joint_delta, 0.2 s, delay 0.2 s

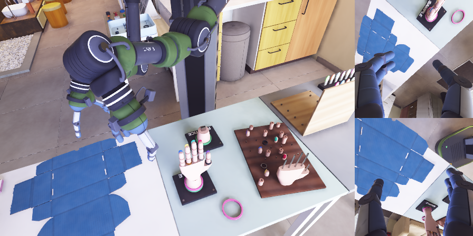R joints 3 14 116 -11 -91 -167, 565 -270 224, -1 0 -100, -94 35 0, 126, tips 0 -75 146, 12 74 147, -12 74 147. L joints -21 67 48 -35 -108 -107, 746 19 374, -5 -10 -99, 42 90 -12, 79, tips 0 49 146, 12 -48 147, -12 -47 146. Torso joints 673. Base. Camera 1031 237 792, -67 -24 -71, -24 97 -10

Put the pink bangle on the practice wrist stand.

R500500500500500500500 L505494516499494490513t500509500i500491500m500491500 B500500500
